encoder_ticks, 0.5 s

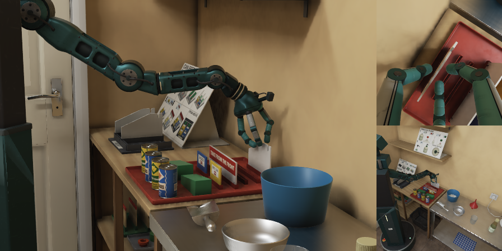R joints 58 50 47 6 -41 150, 419 -598 116, -3 -40 -92, -80 56 -22, 31, tips 0 -24 152, 20 12 152, -21 12 152. Torso joints 723. Base. Camera -1314 -1400 587, 83 51 -22, 52 -85 1
2709,2617,2583,2111,1578,3750,31,0,-24,152,20,12,152,-21,12,152,723,0,0,2048

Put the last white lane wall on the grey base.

2707,2614,2543,2117,1628,3743,31,0,-24,153,20,11,152,-21,12,152,723,0,0,2048
